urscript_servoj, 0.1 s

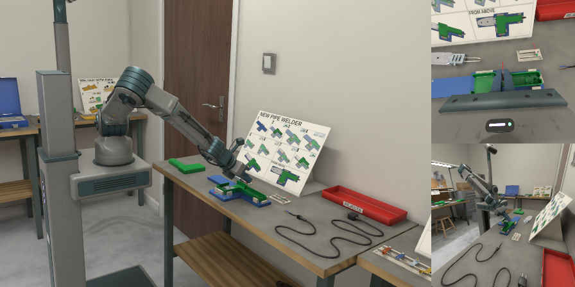R joints 102 59 57 120 12 -1 96, 465 -353 72, 76 2 -65, 3 -100 0, 4. Torso joints 513. Base. Camera -381 -1398 575, 53 80 -26, 84 -54 4
servoj([1.7716, 1.0354, 1.0018, 2.0933, 0.2029, -0.0201, 1.6668])
rq_move(246)
set_torso([0.513])
set_base([0.000, 0.000, 0.0000])

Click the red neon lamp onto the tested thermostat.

servoj([1.8958, 1.0292, 1.0477, 2.2524, 0.1822, -0.0815, 1.6351])
rq_move(254)
set_base([0.000, 0.000, 0.0001])
